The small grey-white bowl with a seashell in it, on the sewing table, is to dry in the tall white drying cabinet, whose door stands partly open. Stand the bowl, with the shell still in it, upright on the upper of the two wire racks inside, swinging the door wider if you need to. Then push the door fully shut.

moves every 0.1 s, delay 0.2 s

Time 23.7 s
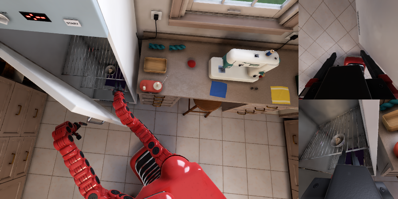C577 R446779348481553583587548490017e485774262 L377788261500600500565500576080e401719218

R524542446
R523544447499499499500
R522544447499499499500
R521546447499499498500
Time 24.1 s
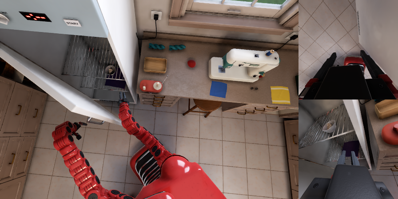C577 R453793330479554582587548491017e494788248 L377788261500600500565500576080e401719218

R518546446499498499500
R515546445499498499500
R512544444499497500500
R508542442498497500500
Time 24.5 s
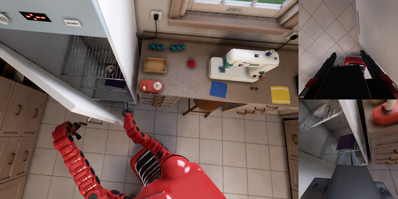C577 R459808312478555581588546492017e505800232 L377788261500600500565500576080e401719218

R505542440498496500500
R499540439498495501500
R495538438498495501500
R489536437498494502500e522513465
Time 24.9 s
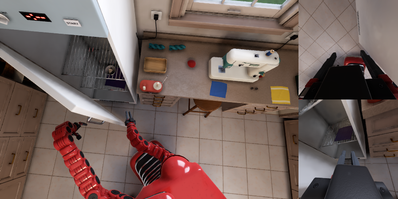C577 R460821294475556579588547495017e514807217 L377788261500600500565500576080e401719218

R482533437498494502500e516511469
R474532440498493502500
R466530444498494502500
R455528453498495502500
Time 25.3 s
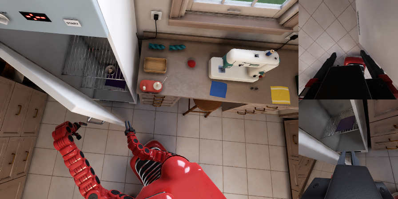C577 R455833274469557576588548500017e520811206 L377787261500600500565500576080e401719218

R445523463498496502500
R439519480498497502500
R436512497499497502500
R445507515499498502500
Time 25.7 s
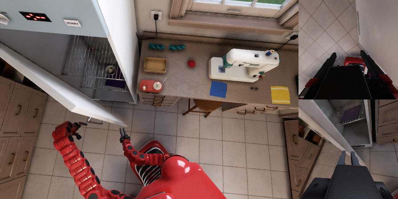C577 R439842262465558574587550502017e510813200 L377788261500600500565500576080e401719218

R459503529
R479499535499500502500
R499497537499501502500
R516495539499503501500
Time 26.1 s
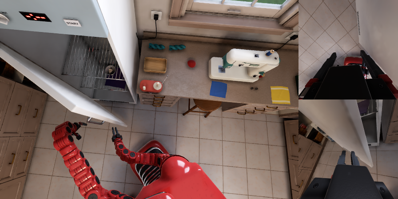C577 R424844268464557574586551503017e496811204 L377788261500600500565500576080e401719218

R525493542499504501500
R529493545499506501500
R531492549500507501500
R531492550501507500500
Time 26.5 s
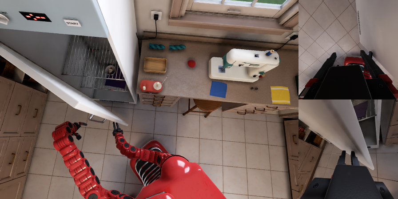C577 R430843281466558574586552499017e499811212 L377788261500600500565500576080e401719218

R530492551501507500500
R528493552500507500500
R526493553500507501500
R524492554500507501500
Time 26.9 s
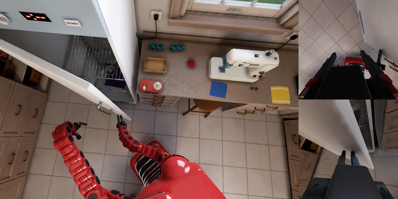C577 R440841297472558576585552492017e501810220 L377788261500600500565500576080e401719218

R522492554501507501500e501494537
R521492554501507500500
R520494553500507500500
R518495550500506500500
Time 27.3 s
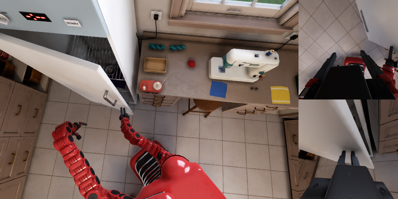C577 R446839315477557579584553486017e502809232 L377788261500600500565500576080e401719218

R514494547500506500500
R511493542500505500500
R509495537500505500500
R506495530
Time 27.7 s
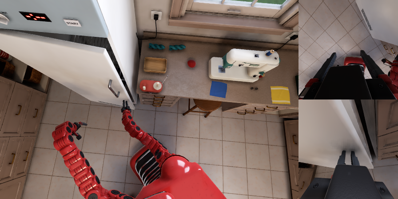C577 R452838331483558580583552480017e500805242 L377788261500600500565500576080e401719218

R504496522500503500500
R503499512
R502498506
hold
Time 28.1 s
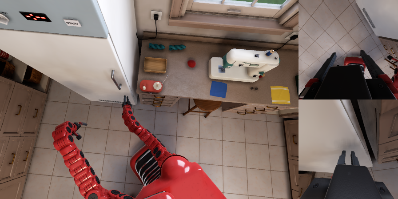C577 R453837339486558581582552477017e498803248 L377788261500600500565500576080e401719218

hold
hold
R500494486500500501540
R501490472500500501540
R501485457500500500540
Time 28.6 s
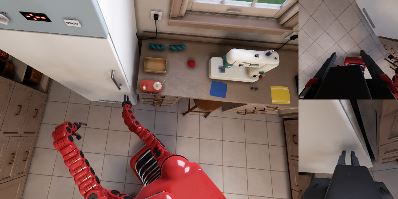C577 R454837340486558581582552477017e498803248 L377788261500600500565500576080e401719218

R502485450500500500540
R502484448500500500538
R502484452
R503489460
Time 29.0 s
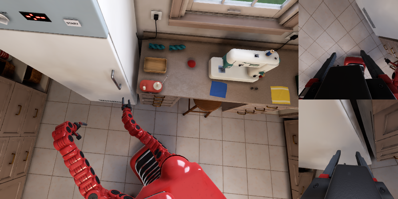C577 R453832327485557580582553477064e501805238 L377787261500600500565500576080e401719218

R501489470
R502495481
hold
hold
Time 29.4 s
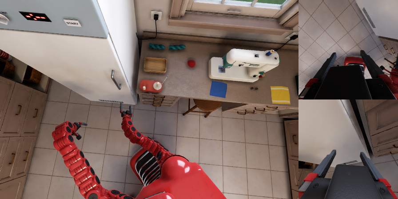C577 R454828314485557580582553477080e502805231 L377788261500600500565500576080e401719218

hold
hold
hold
hold
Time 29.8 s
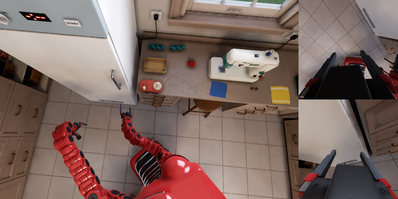C577 R454828313485558581582553477080e502805230 L377788261500600500565500576080e401719218

hold
hold
hold
hold
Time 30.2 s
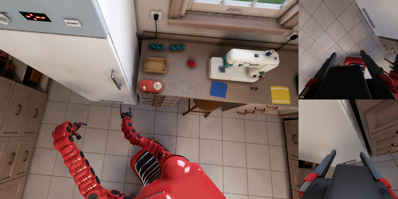C577 R454828313486558581582553477080e502805230 L377788261500600500565500576080e401719218

hold
hold
hold
hold
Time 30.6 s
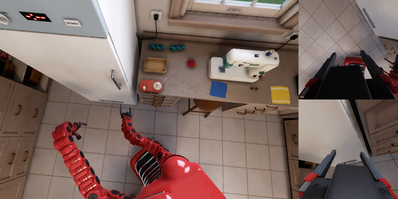C577 R454828313486558581582553477080e502805230 L377788261500600500565500576080e401719218

done
